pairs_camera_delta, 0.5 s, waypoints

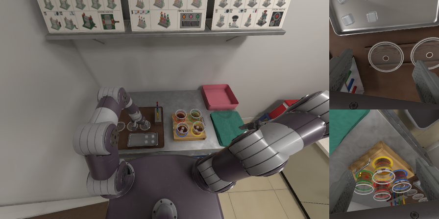R 457 152 658, -32 41 86, -49 70 -52, 94. L -187 124 881, 6 53 84, -97 -18 18, 94. Base. Camera 929, 0 -59 -81

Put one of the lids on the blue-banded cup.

R: position x=-1 y=+0 z=+0 | L: position x=-195 y=+24 z=+38 rotation rx=-2.3 ry=-9.9 rz=-10.0 grip=+1 | base forward=+0 left=+0 turn_left=+0.0
